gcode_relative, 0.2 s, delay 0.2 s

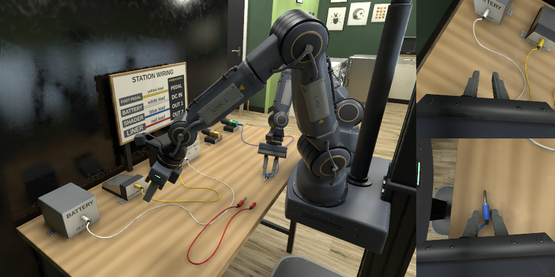R 283 3 837, -8 45 -89, 99 17 0, 24. L 427 510 975, 43 20 -88, 42 -91 0, 24. Base. Camera -54 914 1398, 53 -75 -39, -82 -57 -1

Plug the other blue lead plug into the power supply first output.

T1 G91 G1 X0.0 Y0.0 Z0.0 A0.0 B0.0 C0.0 S0.3
